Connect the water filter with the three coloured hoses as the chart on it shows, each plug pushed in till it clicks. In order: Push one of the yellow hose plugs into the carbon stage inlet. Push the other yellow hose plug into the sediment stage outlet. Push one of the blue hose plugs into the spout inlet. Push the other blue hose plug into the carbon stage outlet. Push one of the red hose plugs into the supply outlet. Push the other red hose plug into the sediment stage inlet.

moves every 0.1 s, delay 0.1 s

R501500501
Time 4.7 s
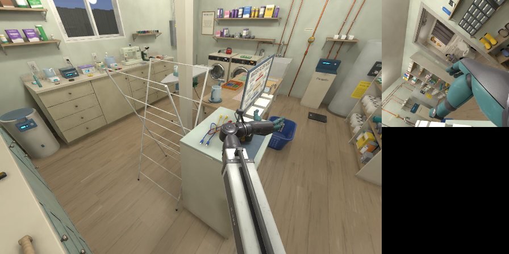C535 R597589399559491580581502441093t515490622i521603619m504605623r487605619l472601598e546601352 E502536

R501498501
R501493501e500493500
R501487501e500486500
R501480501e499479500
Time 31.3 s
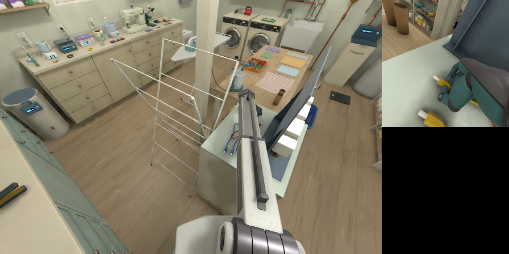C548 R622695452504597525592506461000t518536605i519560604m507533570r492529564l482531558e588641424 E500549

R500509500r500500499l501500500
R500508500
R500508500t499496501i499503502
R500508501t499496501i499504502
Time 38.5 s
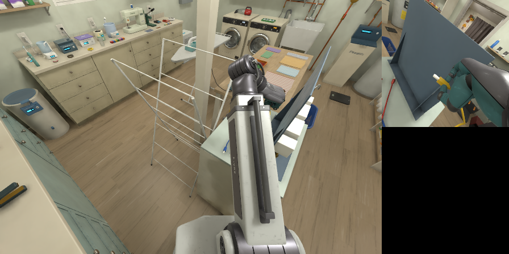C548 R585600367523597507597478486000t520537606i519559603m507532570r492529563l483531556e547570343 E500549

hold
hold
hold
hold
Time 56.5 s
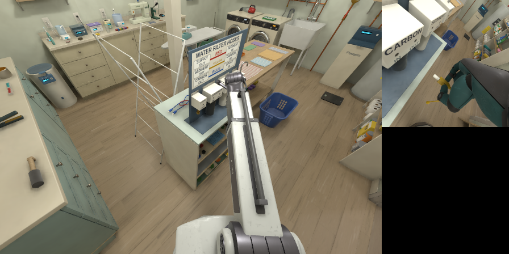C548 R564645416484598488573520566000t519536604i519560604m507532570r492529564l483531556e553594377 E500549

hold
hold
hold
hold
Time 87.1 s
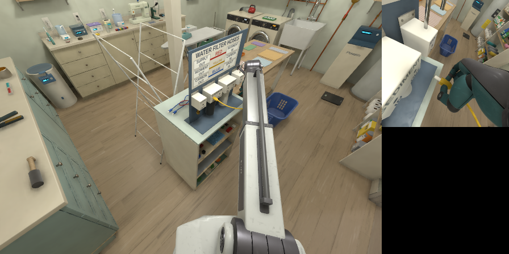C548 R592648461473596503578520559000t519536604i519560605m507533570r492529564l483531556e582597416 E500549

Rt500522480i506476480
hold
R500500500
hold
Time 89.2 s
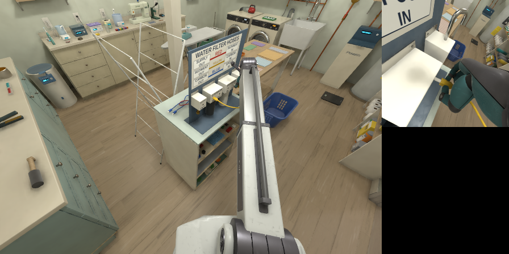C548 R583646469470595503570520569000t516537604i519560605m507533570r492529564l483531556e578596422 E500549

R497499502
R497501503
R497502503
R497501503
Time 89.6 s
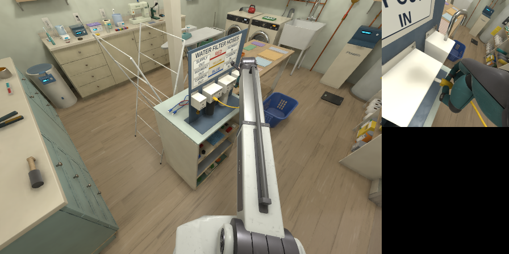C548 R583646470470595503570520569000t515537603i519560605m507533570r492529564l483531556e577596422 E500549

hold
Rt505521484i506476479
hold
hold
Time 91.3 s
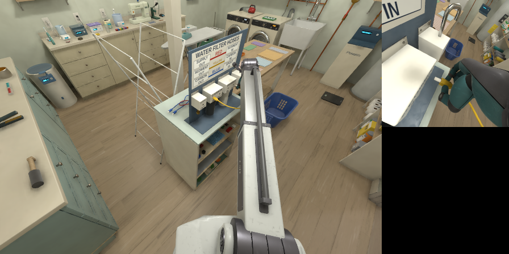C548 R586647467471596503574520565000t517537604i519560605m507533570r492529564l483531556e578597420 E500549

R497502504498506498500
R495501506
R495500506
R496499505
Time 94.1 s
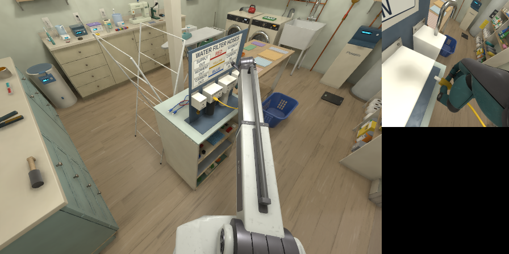C548 R586646466474597503580519557000t519535604i519558603m507533570r492529564l483531556e576596422 E500549

hold
hold
hold
R500501501500495500500
R501503502500491500500
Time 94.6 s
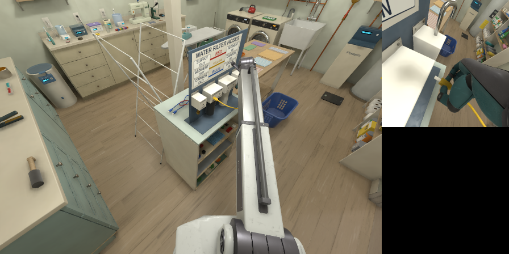C548 R586647466474597503579519558000t519535604i519558604m507533570r492529564l483531556e576596422 E500549

R501503502500489500500
R501503502500489500500
R499502503
R496501505
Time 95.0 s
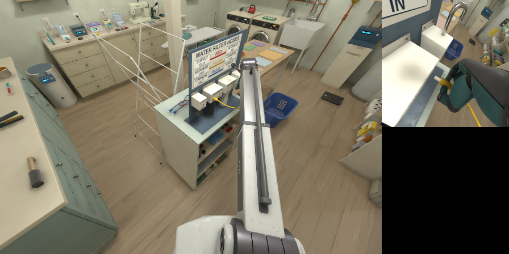C548 R586648467474597499570519569000t519535604i519558604m507533570r492529564l483531556e578597421 E500549

R494500506
R495499506
R497498504
R499497502
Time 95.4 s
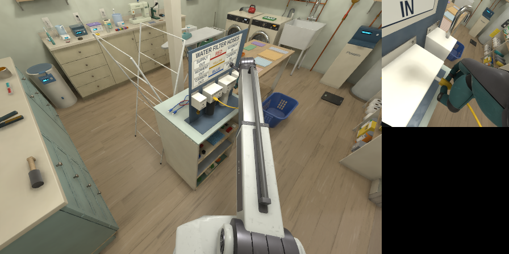C548 R584648469474597499570519569000t518535604i519558604m507533570r492529564l483531556e577597424 E500549

R498497501
R498497500
R498499501
R498501503t503523483
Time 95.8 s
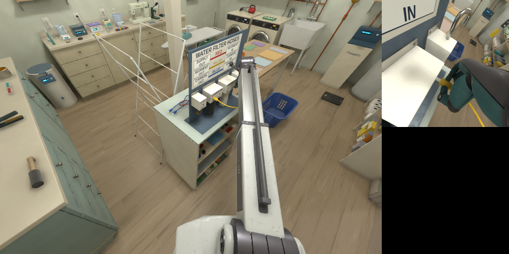C548 R584647469474597499570519569000t518535605i519559604m507533570r492529564l483531556e576596424 E500549

hold
R499501501
hold
hold
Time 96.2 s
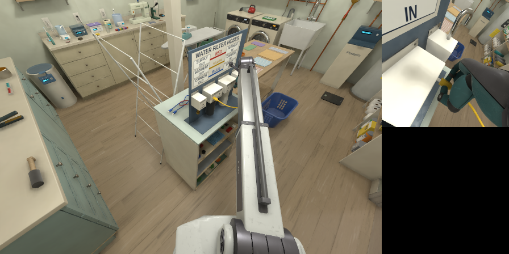C548 R583647470474597499570519569000t518535605i519559604m507533570r492529564l483531556e576596424 E500549

hold
R498500502501503502500
R496499503503508504500
R495499504507511506500
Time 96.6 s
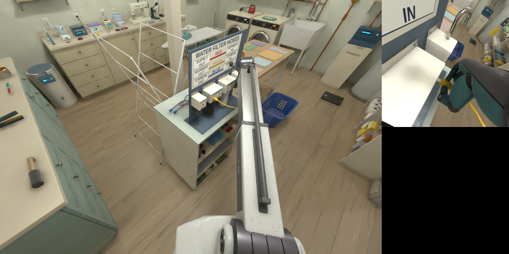C548 R583647470472596501571520567000t518535605i519559604m507533570r492529564l483531556e576596424 E500549

R493499506509511506500
R493499506505510503500
R493498506500508500500
R492499507498506498500
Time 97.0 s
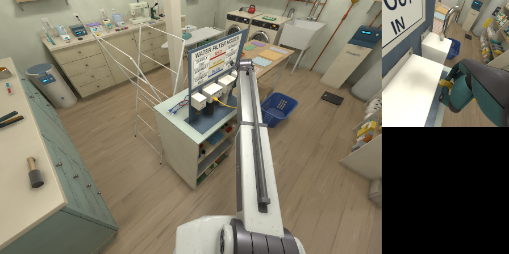C548 R581647472468594513580520557000t515536605i519559604m507533570r492529564l483531556e574598422 E500549

R491500508498504498500
R491501508498502499500
R491502508498500499500
R491501508
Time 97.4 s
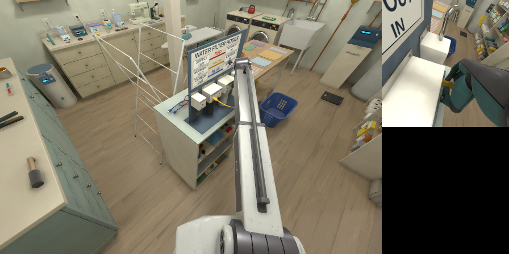C548 R580647473470595512583520552000t513536604i519559604m507533570r492529564l483531556e571598425 E500549

R490499507499499499500
R492497505499499499500
R492496505499498499500
R495496502501495500500
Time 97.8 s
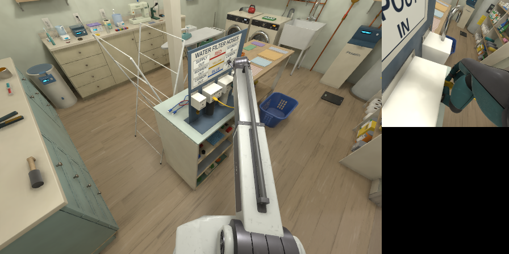C548 R580647473471595510583520552000t513536604i519559604m507533570r492529564l483531556e570597426 E500549

R498496499502492501500t506518487i505481486
R498497499501493501500t502507496i502493496
Rt499500500i500500499r500499500
R497497500t499499500i500500499r500500499
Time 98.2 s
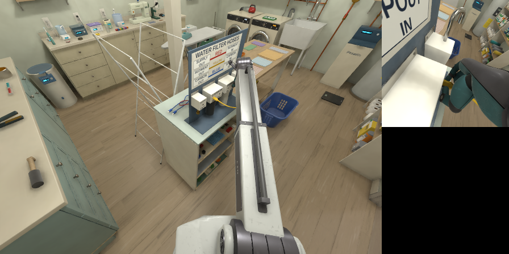C548 R580647472469594509578520559000t514536605i519561605m507533570r492529564l483531556e573597424 E500549

Rr500501500
Rt499498500i500498499r500501500
Rt500496500i500500499
Rt500497499
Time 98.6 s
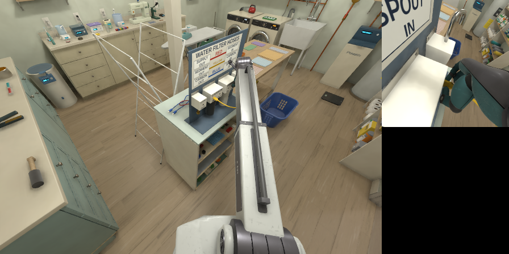C548 R580646472469594509578520559000t513534605i518564605m507533570r493529564l483531556e573597424 E500549

R501500499
R507501494501496500500t502497500i500501500m500500503r499500503l500499504
R512503489502493501500t503498500m500501510r499501506l499500505
R514504488502492502500t503496500i500504500m500501506l500500506
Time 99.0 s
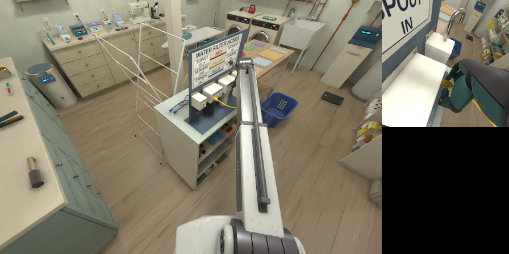C548 R582647471468594509576520562004t514530604i518565605m507533572r492529566l483531558e574597423 E500549

R511503491502494502500i499503500m500502509l500501509
R507501495501496501500t501498500m500502507r500501503
R503500498t501500500m500502507r500501503l500501504
Rm500501503r499501503l500501502
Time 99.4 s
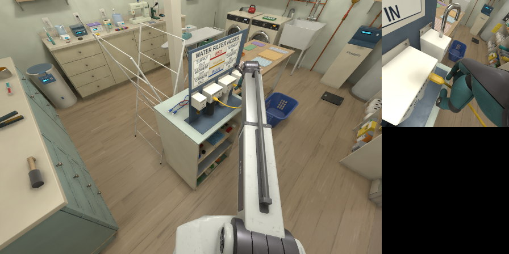C548 R585648467466594508570520568009t517527604i517568605m507535583r492531573l482531567e581599418 E500549

Rm499501503r499501503l500501502
R501498500t500498500i500501500l501501503
R506487498r500500502
R511473495i500501500
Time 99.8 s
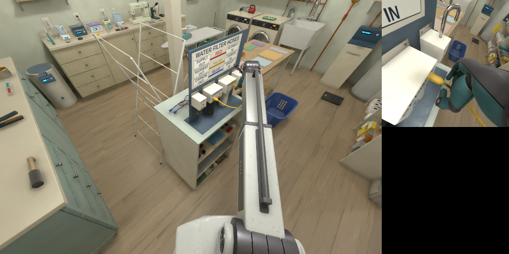C548 R586647467466594508570520568011t517527604i517569605m506536586r491532577l482532569e581598417 E500549

R512459493501500501500r500500501
R508450492502500501500l500500501
R500448492503500502500
R491447494504499503500
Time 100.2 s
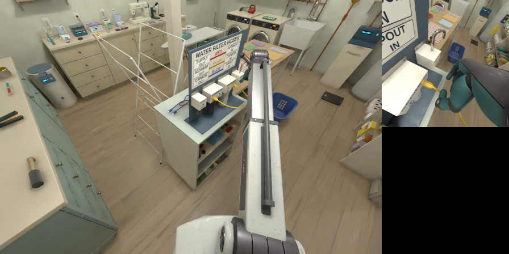C548 R589629464465593510570519568012t517526604i517570605m506536587r491532578l481532570e585585414 E500549

R482448496504499504500
R476450497505499504500
R473453496506499504500
R472453495506498505500
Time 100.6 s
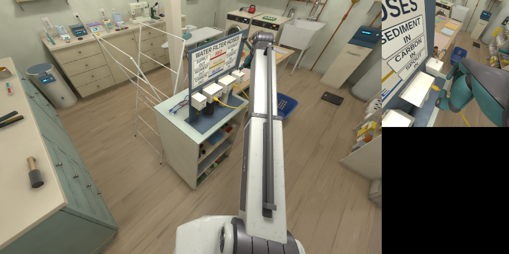C548 R581607463460590516569518571012t517526604i517570605m506536587r491532578l481532570e581568410 E500549

R471453494505498505500
R471454494505499505500
R471454493505499505500
R470455492505498505500
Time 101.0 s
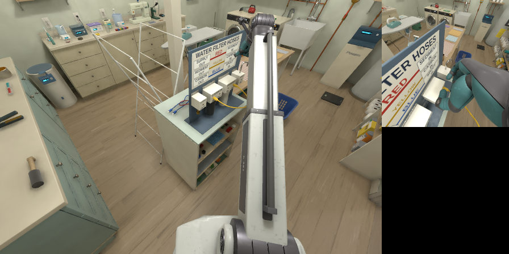C548 R569587460454586523566516573012t517526604i517570605m506536587r491532578l481532570e573553404 E500549

R469455492506498505500
R469456493506498506500
R470458493506498506500
R473461493505498505500
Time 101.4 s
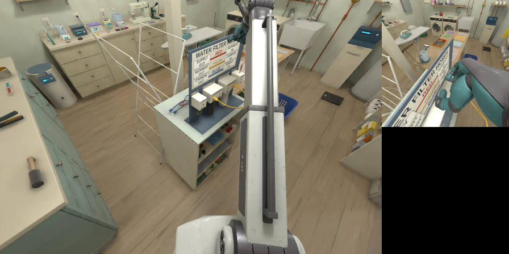C548 R555568457447580528563515576012t517526604i517570605m506536587r491532578l481532570e565539399 E500549

R477466493504499504500
R481473495504499504500
R490485498
R497495500
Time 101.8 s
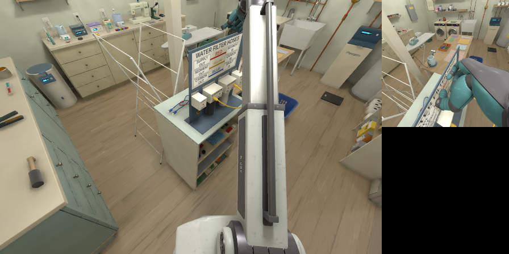C548 R546555455443575532561514578012t517526604i517570605m506536587r491532578l481532570e559529394 E500549

hold
hold
hold
B503505500
B509513501
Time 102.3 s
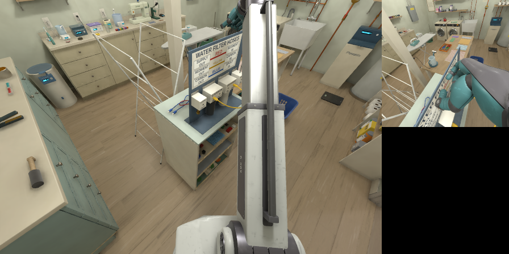C548 R545554455442575532561514578012t517526604i517570605m506536587r491532578l481532570e558528394 E500549

B516523501
B523532502
B528540502
B533547502
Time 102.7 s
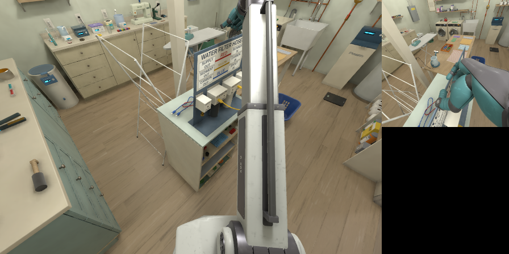C548 R545554455442575532561514578012t517526604i517570605m506536587r491532578l481532570e558528395 E500549

B535551502
B537554503
B539555503
B539555503
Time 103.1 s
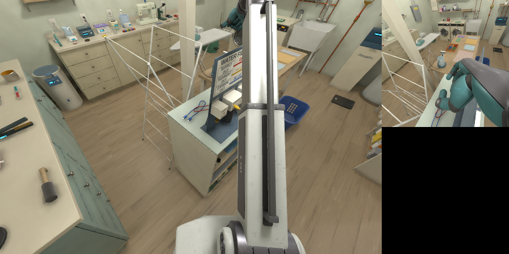C548 R545554455442575532561514578012t517526604i517570605m506536587r491532578l481532570e558528394 E500549

B536553502
B532547502
B529541502
B524533502
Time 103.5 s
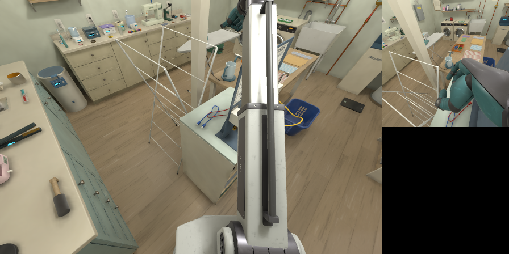C548 R545554455442575532561514578012t517526604i517570605m506536587r491532578l481532570e559528393 E500549

B518525501
B511516501
B505507500
B505507497
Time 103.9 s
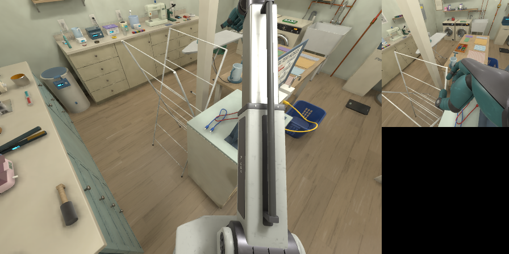C548 R546555454442575532561514578012t517526604i517570605m506536587r491532578l481532570e560528393 E500549

B512514493
B521523490
B529531486
B535538483
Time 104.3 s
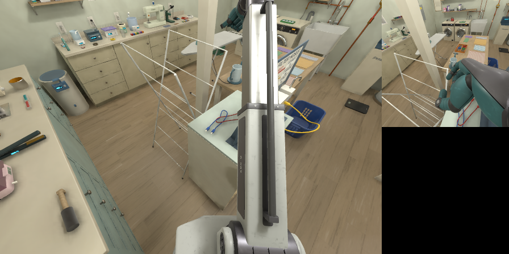C548 R545554455442575532561514578012t517526604i517570605m506536587r491532578l481532570e557528395 E500549

B540544480
B542547479
B544549478
B544548478
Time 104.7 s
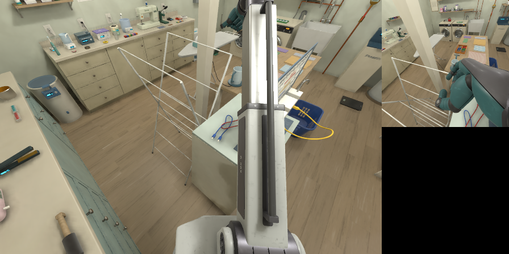C548 R545554455442575532561514578012t517526604i517570605m506536587r491532578l481532570e558528394 E500549

B542546479
B538542481
B533536484
B526529487
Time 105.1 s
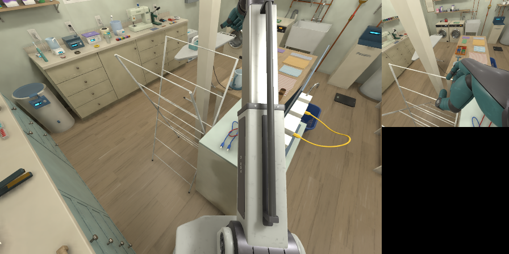C548 R545554454442575532561514578012t517526604i517570605m506536587r491532578l481532570e559528393 E500549

B519521490
B510512495
hold
hold
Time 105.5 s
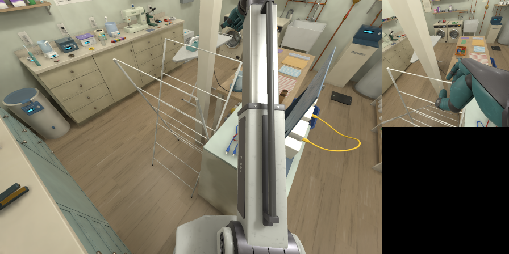C548 R546555454442575532561514578012t517526604i517570605m506536587r491532578l481532570e560528393 E500549

hold
hold
hold
hold
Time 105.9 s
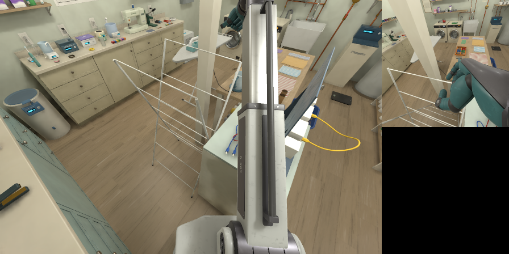C548 R545554455442575532561514578012t517526604i517570605m506536587r491532578l481532570e558528394 E500549

hold
R508510495499501498500
R516522489498501495500
R523531485497501493500
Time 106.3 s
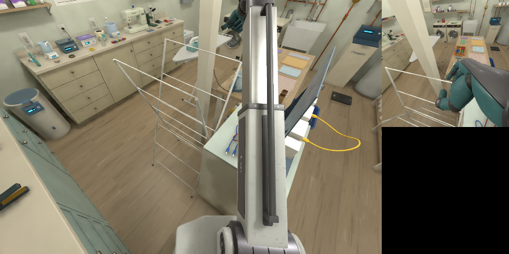C548 R547557453444576532562513577012t517526604i517570605m506536587r491532578l481532570e559529393 E500549

R526536483496502492500
R527540482495502491500
R526541482494502491500
R527542483494502491500
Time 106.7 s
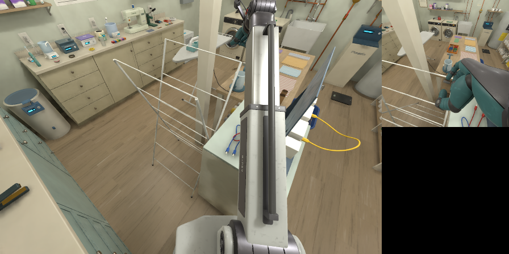C548 R558573445454584529565510575012t517526604i517570605m506536587r491532578l481532570e563540387 E500549

R526543484494501490500
R523545486494501490500
R521546488494501491500
R519547489494501492500
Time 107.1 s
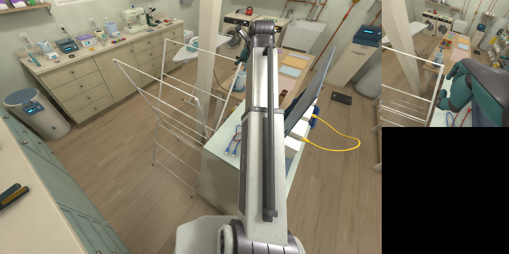C548 R569592438466592522567507573012t517526604i517570605m506536587r491532578l481532570e566554383 E500549

R517549491495501493500
R515550493495501493500
R513552494495501493500
R512551494495501494500
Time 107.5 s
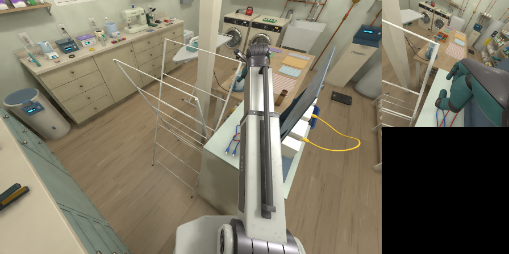C548 R576613434476596516569505572012t517526604i517570605m506536587r491532578l481532570e568570381 E500549

R512551493495501494500
R513551492496502494500
R513551491496502495500
R515549489496502495500
